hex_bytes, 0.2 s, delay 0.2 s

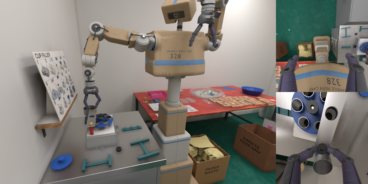R -308 372 851, 0 100 0, -90 0 -45, 24, tips 0 -20 145, 0 20 146. L 350 -30 771, 0 100 0, -97 0 -25, 126, tips 0 75 146, 0 -74 147. Base. Camera 1409, 0 30 95, 100 0 0

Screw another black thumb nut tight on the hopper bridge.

7FA8028047E8806313C018007B780A80085580B800800800800800800000800800800800800800800800800
